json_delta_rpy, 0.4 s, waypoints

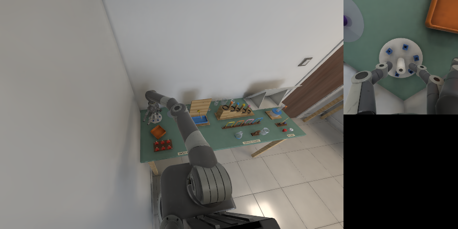R 769 213 47, 0 0 -100, -69 73 0, 42, tips 0 -34 176, 30 125 157, 0 31 178, -30 125 157. Base. Camera 15 146 997, 61 -9 -79, -14 -99 0

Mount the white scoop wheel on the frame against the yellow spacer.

{"arm": {"position": {"x": 0.1, "y": 0.3, "z": -0.3}, "rotation": {"roll": 0.0, "pitch": -0.1, "yaw": 0.0}, "grip": 0.20, "thumb": {"thumb_x": 0.0, "thumb_y": 5.0, "thumb_z": 0.0}, "index": {"index_x": 0.0, "index_y": 0.4, "index_z": 0.2}, "middle": {"middle_x": 0.0, "middle_y": -5.0, "middle_z": 0.0}, "ring": {"ring_x": 0.0, "ring_y": 0.0, "ring_z": 0.8}}}
